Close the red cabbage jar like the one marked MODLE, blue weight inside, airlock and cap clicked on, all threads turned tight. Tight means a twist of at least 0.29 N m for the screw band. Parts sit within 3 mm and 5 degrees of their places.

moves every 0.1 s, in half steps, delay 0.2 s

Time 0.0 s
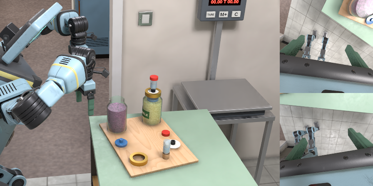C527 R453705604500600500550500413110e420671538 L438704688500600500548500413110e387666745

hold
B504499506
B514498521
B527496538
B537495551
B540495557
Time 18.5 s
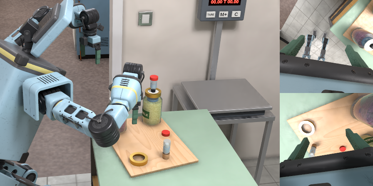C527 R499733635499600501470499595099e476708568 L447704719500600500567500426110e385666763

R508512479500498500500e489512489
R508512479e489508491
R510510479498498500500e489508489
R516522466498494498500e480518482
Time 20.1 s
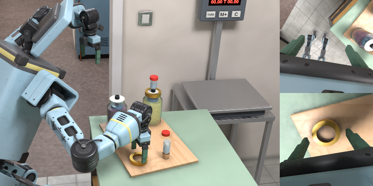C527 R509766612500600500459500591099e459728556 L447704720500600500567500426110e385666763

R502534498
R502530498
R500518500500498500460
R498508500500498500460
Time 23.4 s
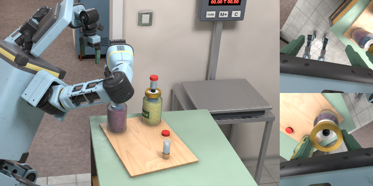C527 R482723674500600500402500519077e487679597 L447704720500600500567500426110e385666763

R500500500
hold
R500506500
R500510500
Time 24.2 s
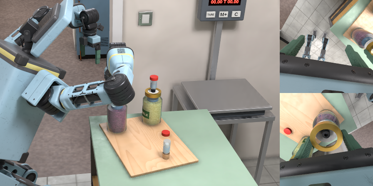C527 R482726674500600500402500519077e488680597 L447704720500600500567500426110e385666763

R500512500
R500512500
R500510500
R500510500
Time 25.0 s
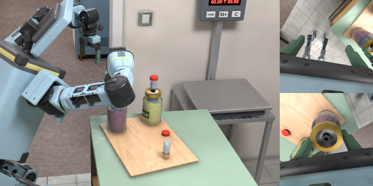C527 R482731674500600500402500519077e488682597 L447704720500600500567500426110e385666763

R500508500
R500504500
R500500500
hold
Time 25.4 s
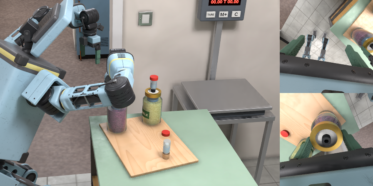C527 R482733674500600500402500519077e489683597 L447704720500600500567500426110e385666763

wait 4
R500500500500518500500
R500502500500550500500
R500502500500570500500
R500502500500576500500
R500502500500578500500
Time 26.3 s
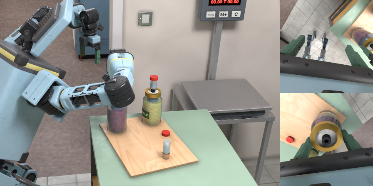C527 R482733674500600500413500549077e488682596 L447704720500600500567500426110e385666763

R500502500500580500500
R500502500500580500500
R500502500500578500500
R500502500500578500500
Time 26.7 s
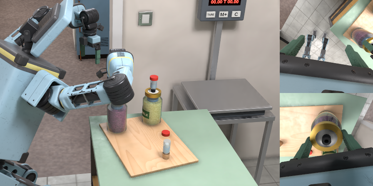C527 R482733674500600500456500590077e487679596 L447704720500600500567500426110e385666763

R500502500500578500500
R500502500500578500500
R500502500502578500500
R500502500502578500500
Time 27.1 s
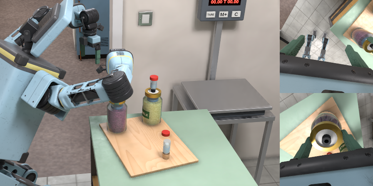C527 R482733674500600500507500600077e486677596 L447704720500600500567500426110e385666763

R500502500502578500500
R500502500502580500500
R500502500502578500500
R500502500502578500500
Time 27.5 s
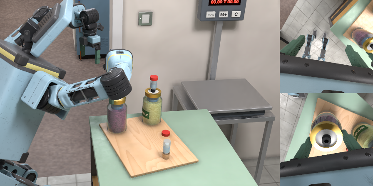C527 R482733674500600500562500579077e485674596 L447704720500600500567500426110e385666763

R500502500502578500500
R500502500502578500500
R500500500500578500500
R500502500500578500500
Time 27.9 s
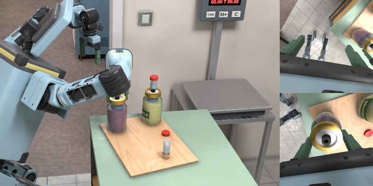C527 R482733674500600500595500530077e483671597 L447704720500600500567500426110e385666763

R500502500500578500500
R500502500500580500500
R500500500500580500500
R500502500500578500500
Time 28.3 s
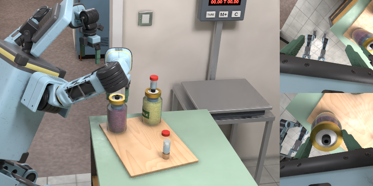C527 R482733674500600500593500463077e481666597 L447704720500600500567500426110e385666763

R500502500500578500500
R500502500500578500500
R500502500500578500500
R500502500500578500500
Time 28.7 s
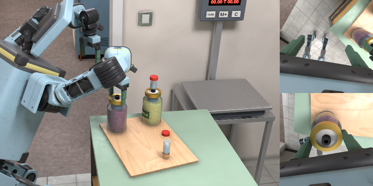C527 R482734674500600500562500422077e479663598 L447704720500600500567500426110e385666763

R500502500500578500500
R500502500500578500500
R500502500500578500500
R500502500500578500500
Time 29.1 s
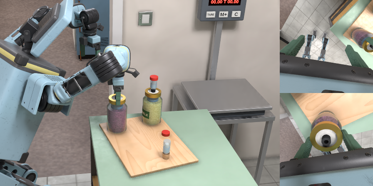C527 R482734674500600500508500400077e475658599 L447704720500600500567500426110e385666763

R502502500502578500500
R502502500502580500500
R502500500502580500500
R502502500500578500500
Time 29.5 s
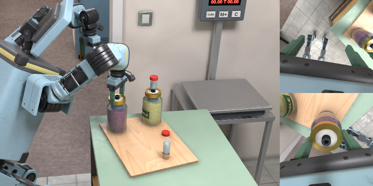C527 R482734674500600500450500413077e471653602 L447704720500600500567500426110e385666763

R502502498500576500514
R502502498500554498500
R500502500500522498500
R500498500500504500500
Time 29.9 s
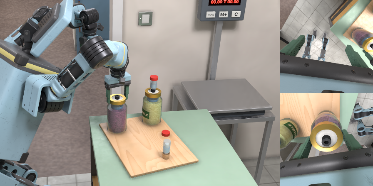C527 R482734673499600500411500455087e466647605 L447704720500600500567500426110e385666763

R500494500
R500492500500476500500
R500494502500442500500
R500498500500426500500
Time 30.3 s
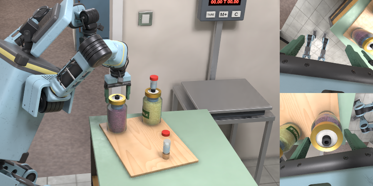C527 R482734673500600500410500457091e465645606 L447704720500600500567500426110e385666763

R500500500500422500500
R500500500500422500500
R500500500500422500500
R500500500500422500500
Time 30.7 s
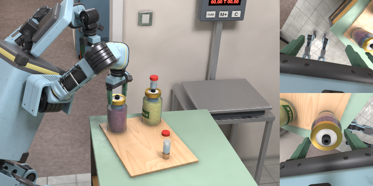C527 R482733674500600501452500412091e471653601 L447704720500600500567500426110e385666763

R500500500498422500500
R500500500500422500500
R500500500500422500500
R500500500500422500500
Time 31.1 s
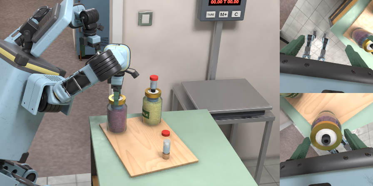C527 R482733674500600500503500400091e474657600 L447704720500600500567500426110e385666763

R500502500500422498500
R500502500500422500500
R498500500500422500500
R500500500500422500500
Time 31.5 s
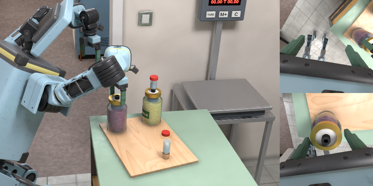C527 R482733673500600501559500419091e478662598 L447704720500600500567500426110e385666763

R500500500500422500500
R500500502500422500500
R500500500500422500500
R500500500500422498500
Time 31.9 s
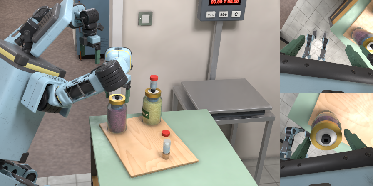C527 R482733674499600501594501467091e480666597 L447704720500600500567500426110e385666763

R500500500500422498460
R500500500500446500460
R500500500500478500460
R500502500500496500490
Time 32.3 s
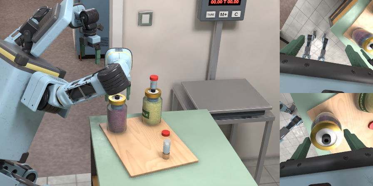C527 R482733674500600501597500524082e482669596 L447704720500600500567500426110e385666763

R500502500500500500490
R500502500500500500490
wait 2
R500504500500510500500
R500506500500540500500
R500506500500566500500
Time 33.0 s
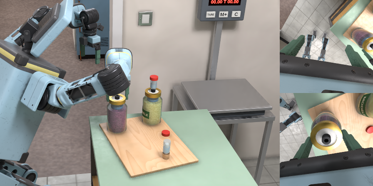C527 R482733674500600501596500528078e482670596 L447704720500600500567500426110e385666763

R500508500500576500500
R500508500500578502500
R500508500500580502500
R500508500500580502500
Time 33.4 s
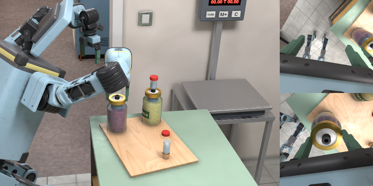C527 R482733674500600501598500480078e480666597 L447704719500600500567500426110e385666763

R500510500500578502500
R500508500500578502500
R500508500500578502500
R500510500500578502500
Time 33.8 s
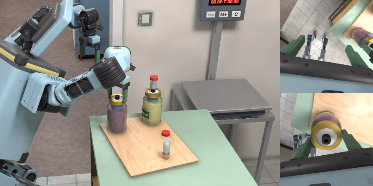C527 R482733674500600500575500434078e478663598 L447704719500600500567500426110e385666763

R502510500502580502500
R502508500502580502500
R502508500502578500500
R502508500502578500500
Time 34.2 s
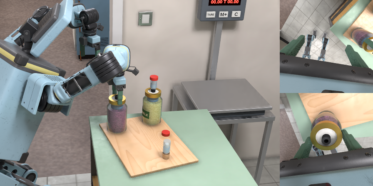C527 R482733674500600500519500402078e474657600 L447704720500600500567500426110e385666763

R502508500502564500500
R502508500502544500500
R502508498502534500500
R502508498502532500500
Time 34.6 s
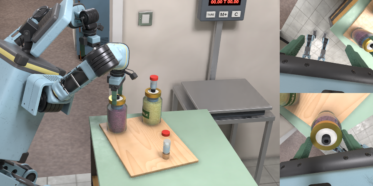C527 R482733674500600500473500404078e471653602 L447704720500600500567500426110e385666763

R502508500502530500500
R502508500502530500500
R502510498502532500500
R502510498500532500500
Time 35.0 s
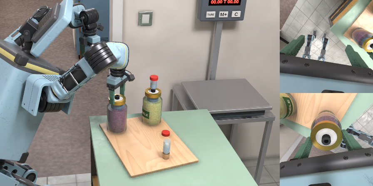C527 R482733674500600500451500413078e469651603 L447704720500600500567500426110e385666763

R502508498500534500500
R500508500500534500500
R500500500500490500500
hold
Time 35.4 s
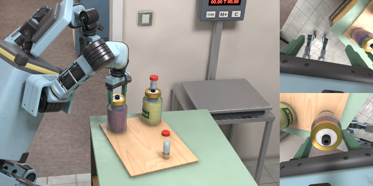C527 R482734674499600500433500426078e468649604 L447704720500600500567500426110e385666763

hold
hold
hold
R500498502500500500515
hold
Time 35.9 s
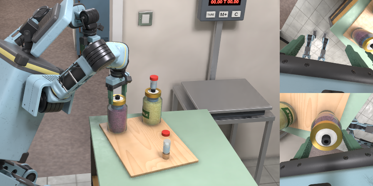C527 R482734673500600500436500423077e468649603 L447704720500600500567500426110e385666763

hold
hold
R500490500
R500464500e508514481
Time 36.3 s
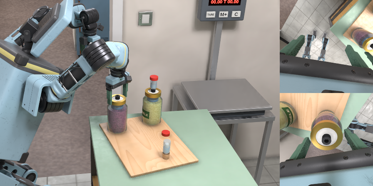C527 R482733674500600500436500423092e468649604 L447704720500600500567500426110e385666763

R509450489500498500500e520534460
R536462464500496500500e520544448
R561484442500494500462e512546443
R574506430498492500500e512550443
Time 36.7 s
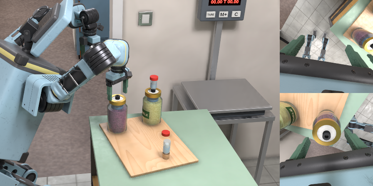C527 R483727673500600500437500423092e470652599 L447704720500600500567500426110e385666763

R577518426498490500500
R579524426498490500500
R579526424498490500500
R579528424498490500500
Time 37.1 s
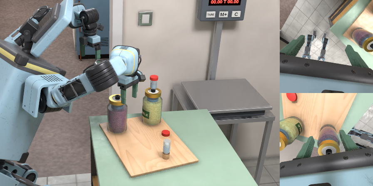C527 R498726659500600500441500419061e473664586 L447704720501600500567500426110e385666763

R579528424498488500500
R579528426498488498500
R579530426500490498500
R579532424498490500500
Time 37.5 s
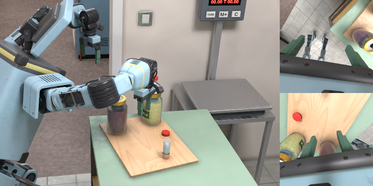C527 R517733641499600500449500414054e475678576 L447704720500600500567500426110e385666763

R576534428498490500500
R565540439498492498500
R549544455498494498500
R525546477
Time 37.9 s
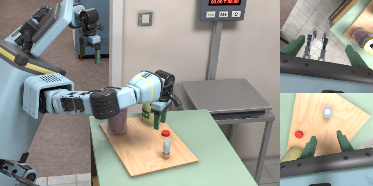C527 R532739627499600501455500411054e476684574 L447704720500600500567500426110e385666763

R507538493
R500520500
hold
hold
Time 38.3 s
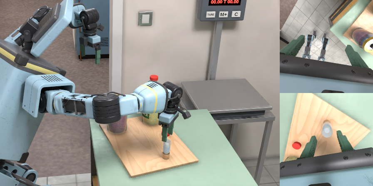C527 R539748621499600500457500410054e478688574 L447704720500600500567500426110e385666763

R502514498
R502530496
R500538496
R500536496
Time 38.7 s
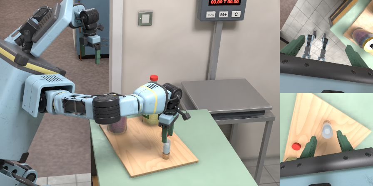C527 R539750621500600500457500410054e478689574 L447704720500600500567500426110e385666763

R500526498
R500516500500500500460
R500508500500500500460
R500504500500500500460
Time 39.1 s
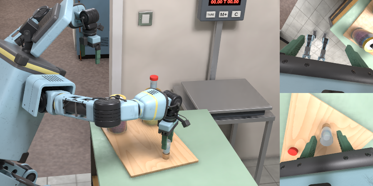C527 R539757620500600500457500410054e478692573 L447704720500600500567500426110e385666763

R500502500500500500460
hold
hold
hold
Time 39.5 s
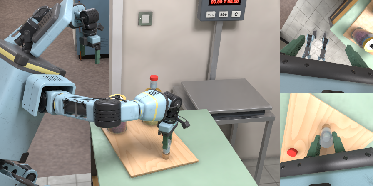C527 R539758620500600500457500410031e478692574 L447704720500600500567500426110e385666763

hold
R500474500
R498444504
R482426520500498500500
R460426538500494500500
R446432550500490500500
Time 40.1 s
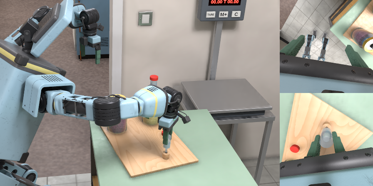C527 R538750621500600500457500410031e478690573 L447704720500600500567500426110e385666763

R439440560500486500500
R434446565502484500500
R432446565502484502500
R433446563500484502500
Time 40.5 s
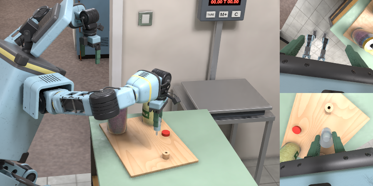C527 R524734634501600500467500406031e475682574 L447704720500600500567500426110e385666763

R432448565500482500500
R430448567502482500500
R431448565502484502500
R432448565502484502500
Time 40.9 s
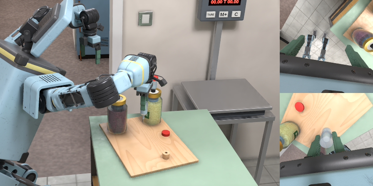C527 R509723648501600500479500402031e473671580 L447704720500600500567500426110e385666763

R432450567502484500500
R432450567500484500500
R432452567500484500500
R437464563502488502500
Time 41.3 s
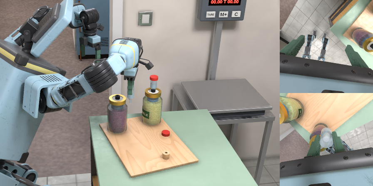C527 R495713660501600500490500401031e471662586 L447704720500600500567500426110e385666763

R446480554502492502500e498476540
R468506533e514502522
R489528511e518514504
R500522502e510512499
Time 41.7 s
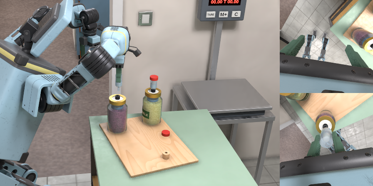C527 R482707673500600499498500400031e468652596 L447704720500600500567500426110e385666763

R500508500
hold
hold
R502500500500498500500
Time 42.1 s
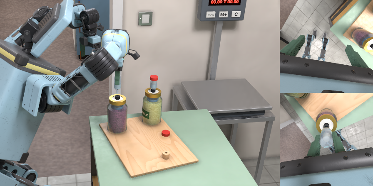C527 R482711673500600500498500400031e471655597 L447704720500600500567500426110e385666763

R502504500
R502508500
R502512500
R500512500
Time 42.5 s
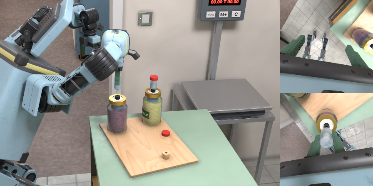C527 R482711674500600500499500400031e471655597 L447704720500600500567500426110e385666763

R500512500
R500510500
R500510500
R500508500
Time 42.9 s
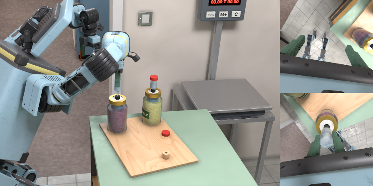C527 R482714674500600500499500400031e472655597 L447704720500600500567500426110e385666763

hold
hold
R500508500
R500516500
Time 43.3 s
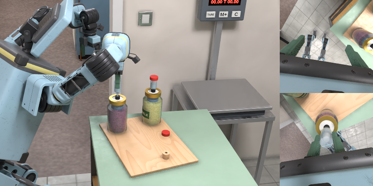C527 R482715674500600500499500400031e472656597 L447704720500600500567500426110e385666763

R500520500
R500518500
R500518500
R500516500
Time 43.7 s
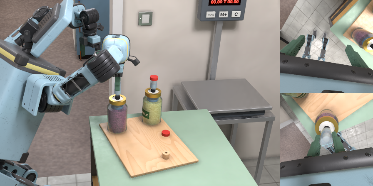C527 R482718674500600500499500400031e473656597 L447704720500600500567500426110e385666763

R500520500
R500524500
hold
R500520500
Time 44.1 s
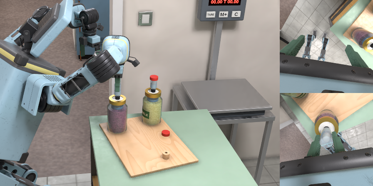C527 R482719673500600500499500400031e473657597 L447704719501600500567500426110e385666763

R500512500
R500502500
R500498500
R500494500
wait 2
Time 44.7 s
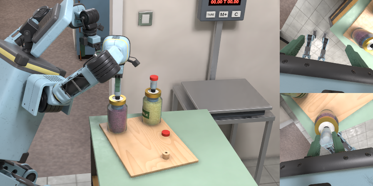C527 R482719673500600500499500400031e473657597 L447704720500600500567500426110e385666763

R500496502
R500498502500500500515
hold
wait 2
R498498498
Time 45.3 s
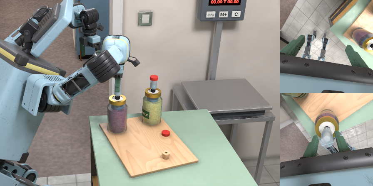C527 R482719674500600501499501400046e473657597 L447704720500600500567500426110e385666763

R498476498
R504456500
R526460497
R553480494498500500514
R574514490
